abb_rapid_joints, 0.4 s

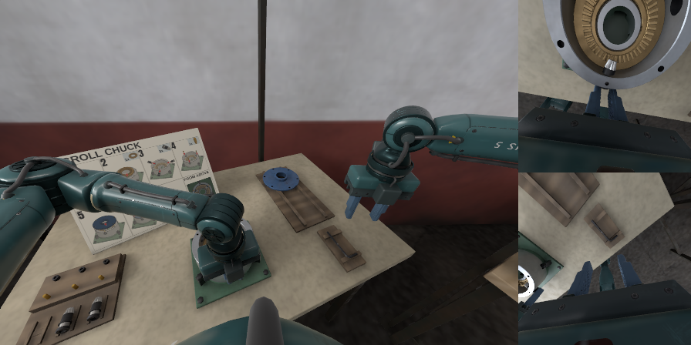R joints 116 57 -110 119 -77 85 -115, 390 -233 202, 0 0 -100, -10 -100 0, 46. L joints 85 29 -98 129 80 -84 123, 296 63 90, 0 -1 -100, 39 -92 1, 14. Torso joints 431. Base. Camera 116 1 524, 80 2 -60, 2 -100 0
T_ROB_R: MoveAbsJ [116.1,56.7,-110.4,118.9,-77.1,85.0,-115.3], vmax, fine, tool0;
T_ROB_R: g_MoveTo 46.4;
T_ROB_L: MoveAbsJ [84.7,29.3,-97.6,128.6,79.7,-84.4,123.3], vmax, fine, tool0;
T_ROB_L: g_MoveTo 14.0;
Set_torso [431.3];
Set_base [0.0,0.0,0.0];

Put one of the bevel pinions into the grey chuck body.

T_ROB_R: MoveAbsJ [116.1,56.5,-110.4,118.8,-77.1,85.0,-115.2], vmax, fine, tool0;
T_ROB_L: MoveAbsJ [84.9,29.5,-97.6,128.7,79.7,-84.9,123.4], vmax, fine, tool0;
T_ROB_L: g_MoveTo 12.8;
Set_base [0.1,0.1,0.0];
